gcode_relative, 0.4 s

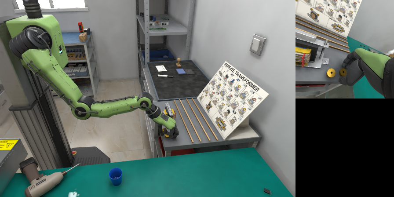R 648 -282 869, 3 2 -100, 93 -36 2, 35, tips 15 22 124, 24 72 126, 6 72 125, -10 40 66. Base. Camera 511 -952 1519, 5 84 -54, 100 -6 -1

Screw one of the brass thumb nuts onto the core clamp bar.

G91 G1 X0.0 Y0.4 Z-1.1 A0.0 B0.0 C0.0 S26.7
M100 (thumb) -0.2 4.4 0.0
M100 (index) 0.0 -5.1 0.0
M100 (middle) 0.0 -4.6 0.0
